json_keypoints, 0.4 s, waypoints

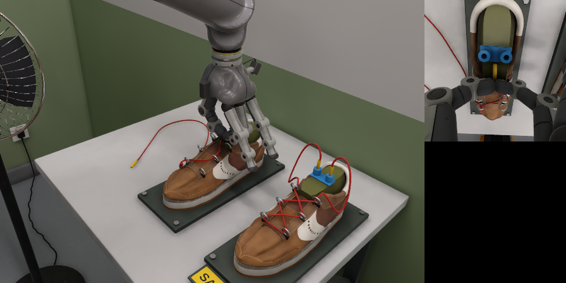R 664 -189 118, 4 -2 -100, -32 -95 0, 0, tips 0 -12 158, 30 110 169, 0 7 160, -30 108 170. Camera 36 -491 551, 74 40 -54, 48 -87 3
{"arm": {"points": [659.4, -187.2, 238.3, 667.6, -179.5, 118.4, 661.2, -198.5, 118.4], "thumb": [0.0, -11.5, 157.6], "index": [30.3, 109.9, 168.5], "middle": [0.0, 7.4, 160.1], "ring": [-30.3, 108.0, 169.8]}}

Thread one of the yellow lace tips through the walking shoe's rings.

{"arm": {"points": [655.9, -184.1, 247.5, 663.8, -177.4, 127.6, 657.5, -196.4, 127.8], "thumb": [0.0, -8.1, 155.7], "index": [30.3, 112.6, 166.7], "middle": [0.0, 1.4, 157.2], "ring": [-30.3, 112.6, 166.6]}}
